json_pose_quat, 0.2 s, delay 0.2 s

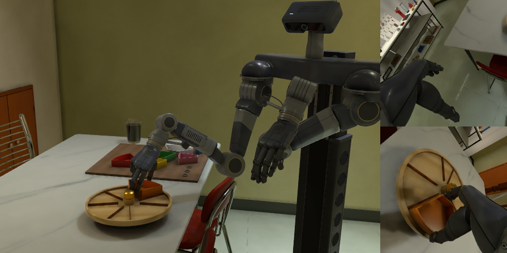R 551 -333 74, 9 -24 -97, 92 39 -1, 84, tips 15 -2 125, 24 97 126, 6 97 125, -10 43 56, -22 42 51. L 493 144 243, 0 0 -100, -100 -1 0, 96, tips 15 12 123, 21 -106 124, 4 -106 125, -12 -107 122, -28 -104 102. Base. Camera 1372 729 627, -68 -69 -25, -71 70 1
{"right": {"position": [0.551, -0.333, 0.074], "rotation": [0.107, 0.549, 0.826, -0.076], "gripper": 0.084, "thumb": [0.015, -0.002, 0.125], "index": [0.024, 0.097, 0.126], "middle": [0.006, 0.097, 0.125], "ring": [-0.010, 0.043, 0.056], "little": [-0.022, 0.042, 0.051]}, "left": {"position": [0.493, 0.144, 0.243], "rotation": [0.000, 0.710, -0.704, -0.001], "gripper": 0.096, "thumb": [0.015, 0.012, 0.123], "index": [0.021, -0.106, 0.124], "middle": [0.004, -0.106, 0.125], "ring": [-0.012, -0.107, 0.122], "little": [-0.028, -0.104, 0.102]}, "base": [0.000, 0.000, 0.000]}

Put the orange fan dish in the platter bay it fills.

{"right": {"position": [0.551, -0.333, 0.075], "gripper": 0.090, "thumb": [0.015, -0.006, 0.125], "index": [0.024, 0.100, 0.126], "middle": [0.006, 0.101, 0.125], "ring": [-0.011, 0.042, 0.056], "little": [-0.021, 0.041, 0.051]}}
